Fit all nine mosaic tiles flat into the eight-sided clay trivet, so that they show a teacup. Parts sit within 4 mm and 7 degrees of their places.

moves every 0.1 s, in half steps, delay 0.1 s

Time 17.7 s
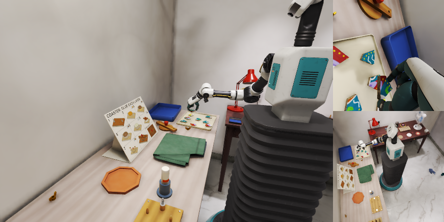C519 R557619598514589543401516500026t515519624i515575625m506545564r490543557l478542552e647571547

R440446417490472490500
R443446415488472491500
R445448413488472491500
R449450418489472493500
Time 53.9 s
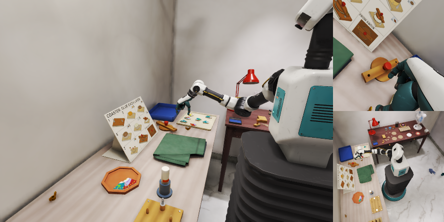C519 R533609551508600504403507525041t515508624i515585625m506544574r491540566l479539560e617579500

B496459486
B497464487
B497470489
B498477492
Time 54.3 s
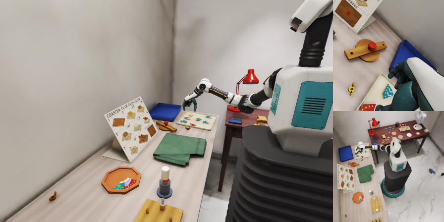C519 R547609570508600503405507529041t515508624i515585625m506544574r491540566l479539560e629579516

B499485495
B499493498
hold
hold
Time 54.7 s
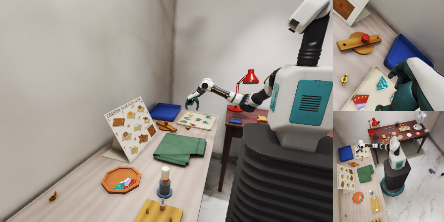C519 R552609575508600503405507530041t515508624i515585625m506544574r491540566l479539560e634579523

R502496499
hold
hold
hold
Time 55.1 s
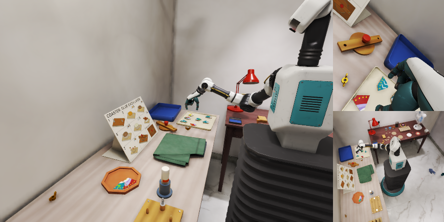C519 R552609575508600503405507530041t515508624i515585625m506544574r491540566l479539560e634579522

hold
hold
R508502507
R520508520502502499500
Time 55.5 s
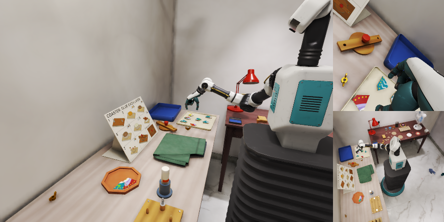C519 R552609575508600503405507530041t515508624i515585625m506544574r491540566l479539560e634579523

R534516537502504499500
R547522550504506499500
R562528563506508498500
R573532570506510498500
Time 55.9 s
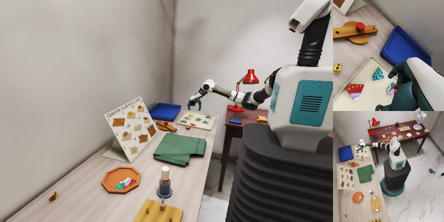C519 R559614584509599505406507533041t515508624i515585625m506544574r491540566l479539560e638577524

R579536572508510497500
R581538571509510498500
R580536570512510499500
R581534571513512500500
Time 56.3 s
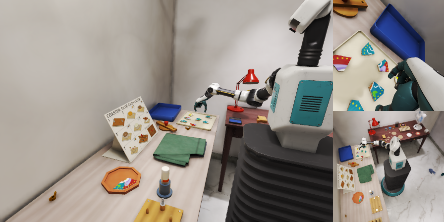C519 R576622600512599509409507540041t515508624i515585625m506544574r491540566l479539560e646572527

R583532570514512499500
R583530570516512500500
R573530557516512500500
R559532543513510500500
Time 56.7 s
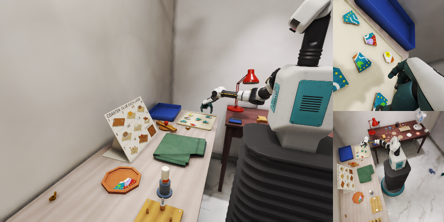C519 R591628613513598516412503548041t515508624i515585625m506544574r491540566l479539560e649569527

R537530524508506501500
R519524511
R506514501
R500504497502500499500
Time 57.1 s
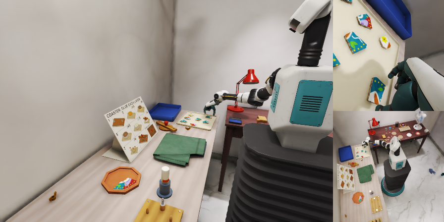C519 R600636621513597522415500552041t515508624i515585625m506544574r491540566l479539560e647571527

hold
hold
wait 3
R499494493
hold
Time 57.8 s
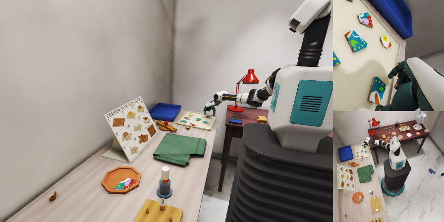C519 R600636621513597522414500552041t515508624i515585625m506544574r491540566l479539560e645572527

hold
hold
R502506493
R502516493
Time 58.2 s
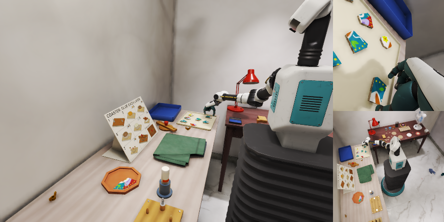C519 R600636621513597522414500552041t515508624i515585625m506544574r491540566l479539560e646572526

R502520493
R501516494
R501510494
R499504496
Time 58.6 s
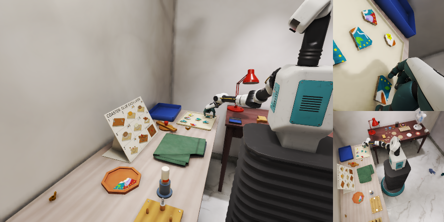C519 R600641620513597522414500552041t515508624i515585625m506544574r491540566l479539560e644574526

hold
R501496494
hold
hold
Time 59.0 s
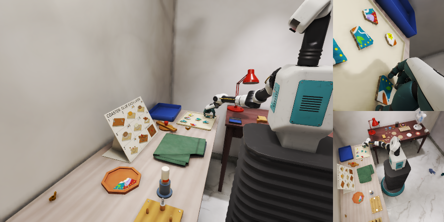C519 R600642620513597522415500552041t515508624i515585625m506544574r491540566l479539560e642574526

hold
Rt500505500i500495500
hold
Ri500495500
Rt501504500i501495500
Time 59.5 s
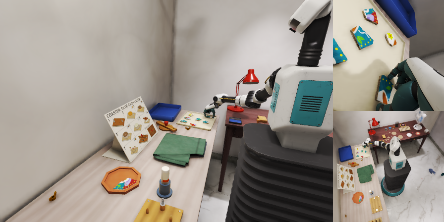C519 R600642620513597522415500552036t514512624i515581625m506544574r491540566l479539560e643574526

Ri501495500
Rt501504500i500495500
Rt500501500i500498500
Rt500505500i500495500m500500498r499500499l500501499
Rt501507499i501493499m500500497r500500497l501500497
Rt501508499i501492499m500500497r500500497l501501497
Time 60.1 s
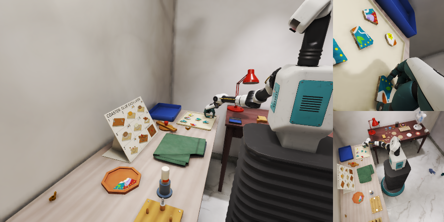C519 R600641620513597522414500552032t515514624i515578626m506544574r490540566l478539559e643574526

Rt501508499i501492499m500500497r500500497
Rm500500497r500500497l500500498
Rm500500497r500500497l500500498
hold
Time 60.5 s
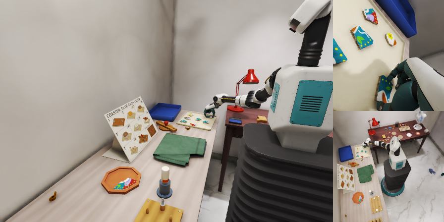C519 R600641620513597522415500552031t515515624i515577625m506544569r490540562l479540556e643574526

Rm500500497r500501498l500501498
R499494496
R498484494
R491472489499498498500m500501498r499501498l500501499
R476460478498494497500
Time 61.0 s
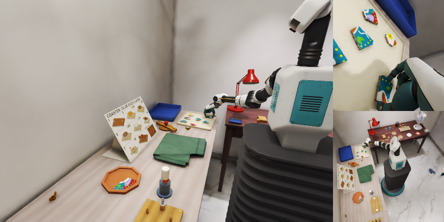C519 R600641620513597522415500552031t515515624i515577625m506544566r490541559l479540553e643574526

R456454463498488497500
R435458446495482497500
R419464436495478497500
R412468429495476497500
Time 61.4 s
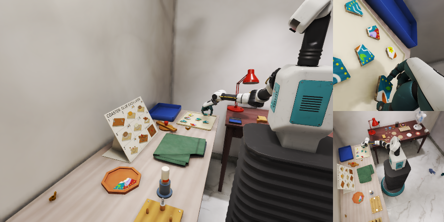C519 R591633614514597521411503545031t515515624i515577625m506545564r490541557l478541552e647572526

R412468429495474497500
R415464427496474498500
R418460424496476498500
R423458421497478500500
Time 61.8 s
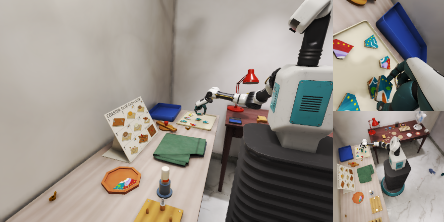C519 R575628602513597520405506530031t515515624i515577625m506545564r490541557l478541552e643576524

R424458420497478500500
R428460417498476501500
R428462417498474504500
R429464416498474504500
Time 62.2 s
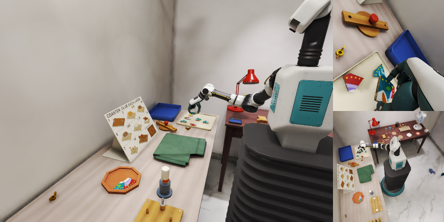C519 R557619584509597521401507512031t515515624i515577625m506545564r490541557l478541552e636580522

R430462417499476506500
R439462426501480504500
R452466436501484504500
R467472455502488503500
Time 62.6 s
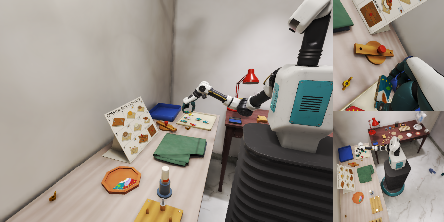C519 R542612567503598522400504495031t515515624i515577625m506545564r490541557l478541552e627586517

R480480468501492502500t499508499r500501500
R489486483
R497492492
hold
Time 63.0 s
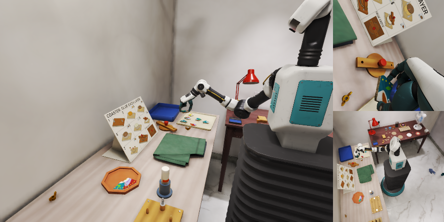C519 R536608561500597523401503488031t514515624i515577625m506545564r490542558l478541552e623588515

hold
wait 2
R502498499
R502500499
Rt501507500
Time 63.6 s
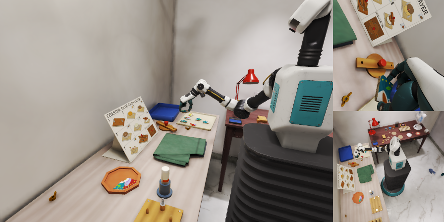C519 R536608561500597522401503489031t514515624i515577625m506545564r490542558l478541552e623588514

hold
hold
B500501503
B500505513
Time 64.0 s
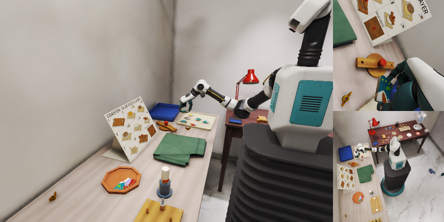C519 R536609561500597522401503489031t514514625i515577625m506545564r490542558l478541552e623588514

B499510528
B498515543
B498519554
B498522562
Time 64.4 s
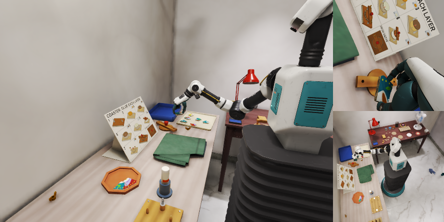C519 R524609550498597522402502481031t514514625i515577625m506545564r490542558l478541552e614588510

B497524568
B496525571
B496525573
R504494499501500502500 B497524568
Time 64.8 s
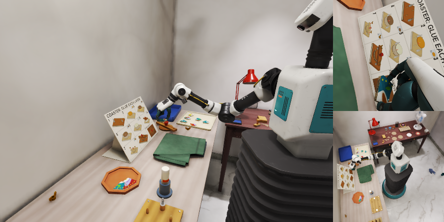C519 R492609511493597521409503459031t514514625i515577625m506545564r490542558l478541552e591588496

B498522562
B498518552
B498514541
B499510527
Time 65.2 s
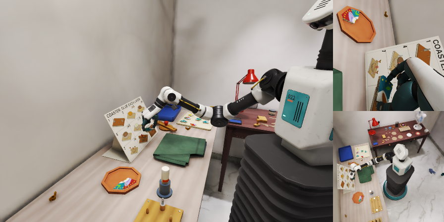C519 R476609481489597520417503445031t514514625i515577625m506545564r490542558l478541552e574588480

B500504513
Rt502508499
hold
hold
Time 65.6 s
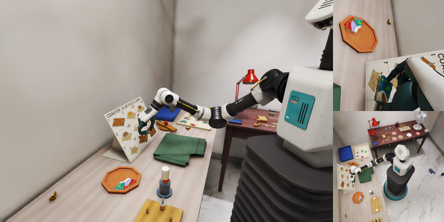C519 R472609471488597520420502440031t515515624i515577625m506545564r490542558l478541552e570587475

hold
hold
hold
hold
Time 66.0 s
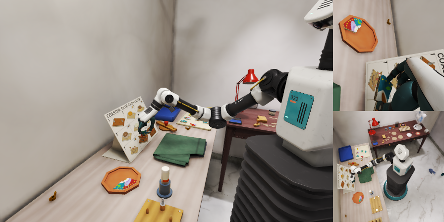C519 R472609471488597520420502440031t516515624i515577625m506545564r490542558l478541552e570588475

hold
R496500488500498500500t499508499
R489506476500496500500
R477514457502494499500
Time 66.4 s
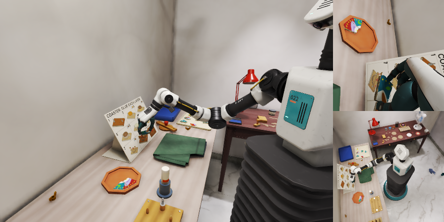C519 R471609470488597519420502440031t515515624i515577625m506545564r490542558l478541552e570588474

R468518443502494499500
R461522427500492497500
R456526418499492498500
R452528413
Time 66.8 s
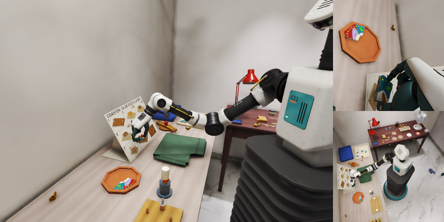C519 R464614458489598519423504436031t514515624i515577625m506545564r490542558l478541552e562591460

R454530412498498501500
R458530411500498500500
R463530410501498502500
R464528406502496503500
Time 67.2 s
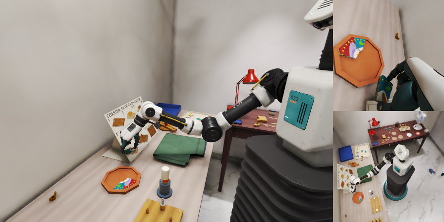C519 R454621440489598518425504434031t514515624i515577625m506545564r490542558l478541552e553590442

R469526402501494504500
R475522403502494506500
R479522405501492507500
R482526415501492507500
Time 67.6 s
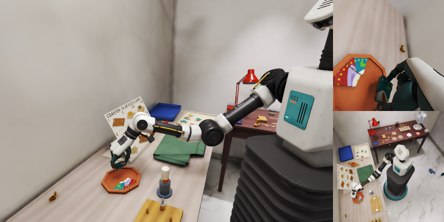C519 R447627420486597518427502431031t514515624i515577625m506545564r490542558l478541552e549587427

R487530434501494507500
R495530461
R499524483
R501514494
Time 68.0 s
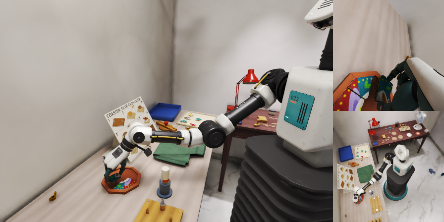C519 R444634409482597518430500429031t514515624i515577625m506545564r490542558l478541552e547584418

R502504499
hold
hold
R502504499
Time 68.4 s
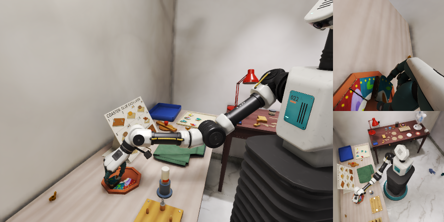C519 R444636409481597518430500429031t514515624i515577625m506545564r490542558l478541552e547584418

R502510499
R500512500
R500508500
R502506499
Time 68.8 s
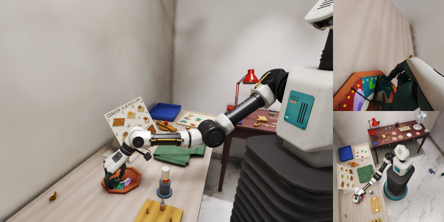C519 R443638409482597518430500429031t514515624i515577625m506545564r490542558l478541552e547583418

R503502498
hold
hold
Rt501506500i500494500
Rt500502500i500498500
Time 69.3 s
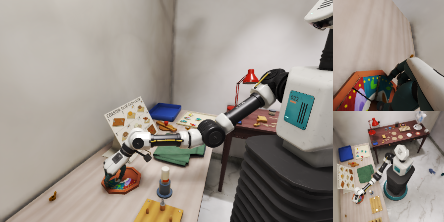C519 R443639409481597518430500429031t514515624i515577625m506545564r490542558l478541552e546583418

Rt500499500i500501500
Rt500497500i501503500
Rt500496500i500504500
Rt500497500i500503500
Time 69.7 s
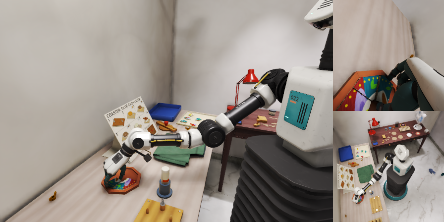C519 R444639409481597518430500429035t515512624i515579626m506545564r490542558l478541552e546583418

Rt500499500
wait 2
R500496497
hold
R499496493
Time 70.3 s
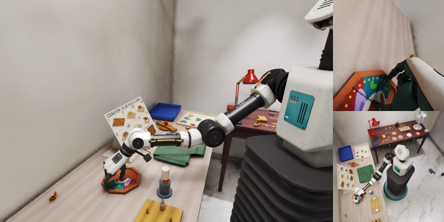C519 R443639408481597518430500429038t514511624i515582626m506545564r490542558l478541552e546583418

R498496491m500500501
R500496490r500500501l500500501
R501496492m500499505r500498503l500499504
R502496493m500500506r500498504l500499503
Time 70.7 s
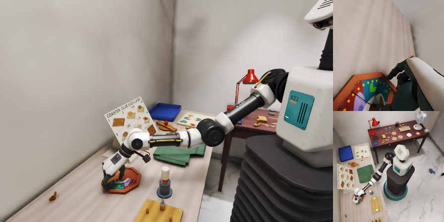C519 R443639407481597518430500429038t515510624i515582626m506545565r490542558l478541553e545581417

R503494498m500499505r500498503
R506488501m500499503r500500502l500500501
R507484502m500499502r500500502l501500502
R504486502m500500502r500501503
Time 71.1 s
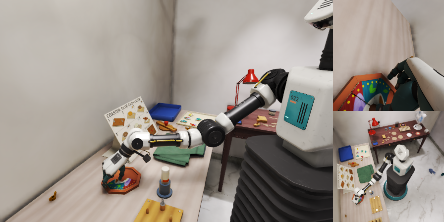C519 R443638407481597518430500429037t514510624i515582626m506543571r490540562l478540556e546582417

Rm500500502r500500502
Rm500500502r500500502l500499501
Rt501501500
Rl500499501
R504490502500502500500t500502500i500497500
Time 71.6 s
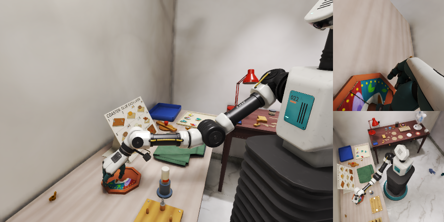C519 R443637407481597518430500429037t515511624i515582626m506543574r490540565l478539558e546582417

R505478506500504500500t500507500i500493500m500500498r500500498l501500499
R507468522499510498500t500502500i500498500m500501500r500500501l501500501
R515462545498518497500i500502500m500500501
R522466567495526494500t500498500
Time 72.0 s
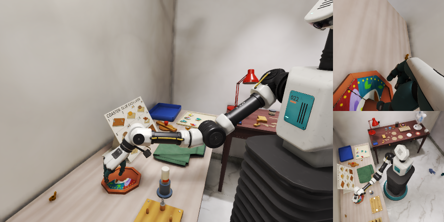C519 R444633410483597518426500433031t515515625i515578626m506544573r490540565l479539559e547584418

R530470583495534491500
R535474590497538492500
R537478590495540494500
R539480586495540494500
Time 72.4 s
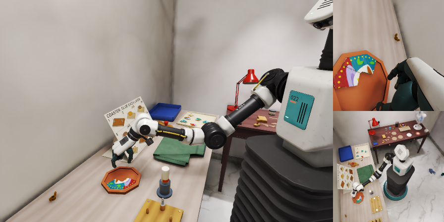C519 R449628425491598518414502449033t515513625i515580626m506543575r490540566l479539560e552590426

R542480586496540495500
R542480584495540497500
R545480584496540498500
R546478581496540498500
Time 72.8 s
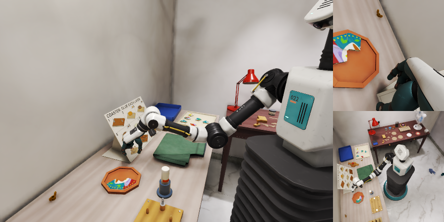C519 R459625445500599515402503479034t515513625i515580626m506543575r490540566l479539560e558595437

R549478579496540498500
R549476579497540500500
R549476576497540500500
R551476575497540500500
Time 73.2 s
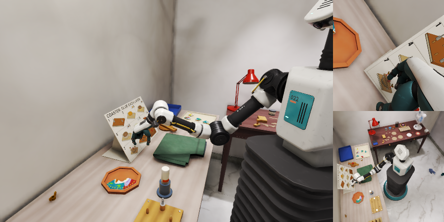C519 R469621462504599511400503508034t515513625i515581626m506543575r490540566l479539560e565598449

R549476573498540501500
R549474573498540501500
R548472571498540501500
R548474571500540503500
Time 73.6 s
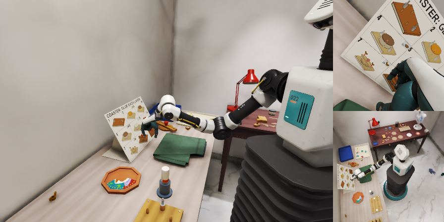C519 R479616477506600508407502536034t515513625i515581626m506543575r490540566l479539560e573597462

R547474573500540503500
R545474571500540503500
R544476570500540503500
R543480568501540502500
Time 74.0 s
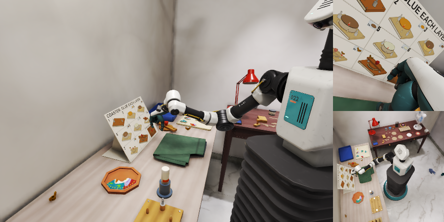C519 R489612492505600506421501561034t515513625i515581626m506543575r490540566l479539560e580592476

R541480569502540503500
R540482570502540503500
R541486572504540502500
R540492570504540502500
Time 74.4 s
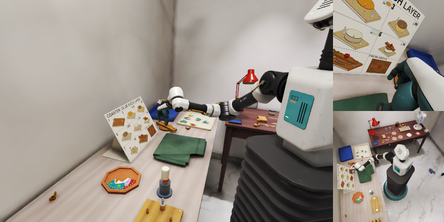C519 R497608507505600505441499581034t515513625i515581626m506543575r490540566l479539560e587583489

R540498570504540502500
R540502570504540502500
R541506572504540502500
R542512574505542503500
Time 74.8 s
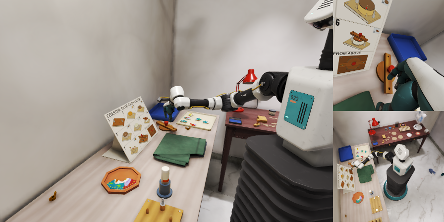C519 R505609522505600507467495594034t515513625i515581626m506543575r490540566l479539560e592573498

R543514571505540503500
R544516570505540503500
R546516568504540505500
R549518566504540505500
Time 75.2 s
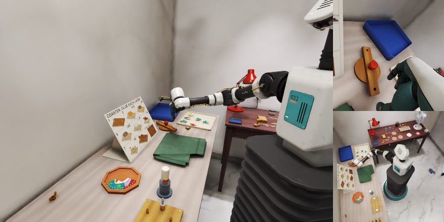C519 R514613537505600508495492600034t515513625i515581626m506543575r490540566l479539560e595566503

R549516563505538506500
R548516561505538506500
R548514559506540508500
R548512551505540509500
